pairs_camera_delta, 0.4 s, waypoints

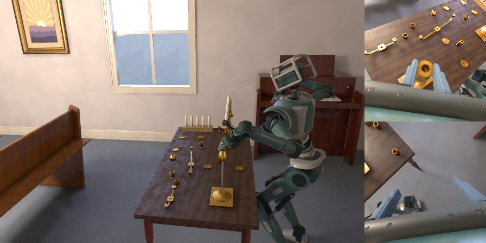R 751 -174 2308, -29 77 57, 64 -28 71, 110. L 206 134 1453, -38 48 79, 82 -23 53, 30. Base. Camera 930, -3 -94 -34

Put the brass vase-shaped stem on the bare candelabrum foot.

R: position x=+0 y=+0 z=+0 | L: position x=+4 y=+125 z=+47 rotation rx=+0.6 ry=+0.3 rz=+0.6 grip=-30
